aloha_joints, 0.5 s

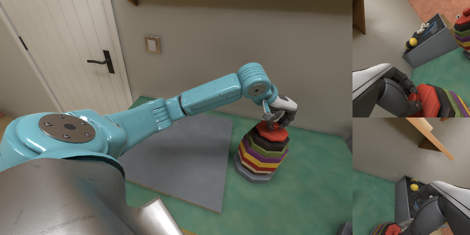R joints 115 19 -67 79 70 -103 55, 540 -89 520, 0 0 -100, 100 0 0, 96, tips 15 -12 123, 21 106 124, 4 106 125. L joints 56 34 -38 99 45 -72 16, 594 176 248, 17 -7 -98, -90 40 -18, 16, tips 14 -30 124, 21 -60 124, 4 -63 126. Torso joints 354. Base. Camera 103 68 618, 45 60 -66, 80 -60 0
[0.973, 0.599, -0.666, 1.724, 0.783, -1.255, 0.287, 0.17, 0.014, -0.030, 0.124, 0.021, -0.060, 0.124, 0.004, -0.063, 0.126, 2.006, 0.328, -1.165, 1.387, 1.225, -1.805, 0.960, 1.00, 0.015, -0.012, 0.123, 0.021, 0.106, 0.124, 0.004, 0.106, 0.125, 0.354, 0.000, 0.000, 0.000]

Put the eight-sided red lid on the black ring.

[0.935, 0.601, -0.672, 1.723, 0.757, -1.210, 0.285, 0.02, 0.015, -0.051, 0.116, 0.020, -0.050, 0.120, 0.004, -0.052, 0.121, 2.006, 0.327, -1.165, 1.386, 1.225, -1.805, 0.959, 1.00, 0.015, -0.012, 0.123, 0.021, 0.106, 0.124, 0.004, 0.106, 0.125, 0.354, 0.000, 0.000, 0.000]
